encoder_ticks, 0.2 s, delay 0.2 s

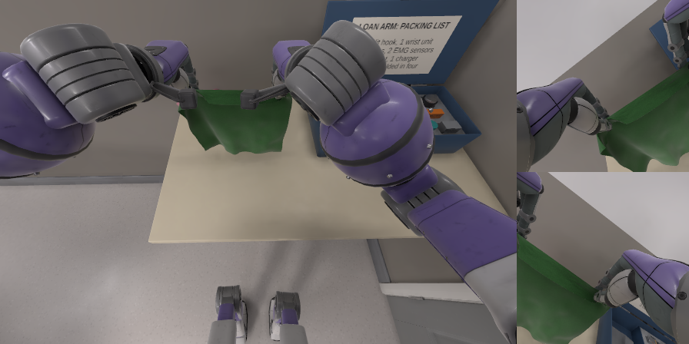R joints 68 20 -44 134 4 -104 46, 499 -44 1024, 37 3 -93, 92 7 37, 0, tips 18 41 125, 22 55 127, 4 48 125, -13 47 122. L joints 82 52 -56 139 25 -88 66, 498 135 1025, 37 -2 -93, -93 6 -37, 0, tips 17 -39 125, 21 -54 127, 4 -52 126, -12 -47 122. Torso joints 421. Base. Head 0 60. Camera 156 0 1285, 50 0 -87, 0 -100 0
2822,2276,1553,3568,2095,860,2572,0,18,41,125,22,55,127,4,48,125,-13,47,122,2986,2642,1413,3631,2327,1047,2804,0,17,-39,125,21,-54,127,4,-52,126,-12,-47,122,421,0,0,2048,2047,2732

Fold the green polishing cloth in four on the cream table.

2821,2276,1552,3574,2093,855,2573,0,17,60,117,20,40,122,4,44,123,-13,47,122,2986,2645,1414,3637,2327,1043,2805,0,17,-61,117,20,-39,121,5,-45,123,-12,-47,122,421,-5,0,2048,2047,2732
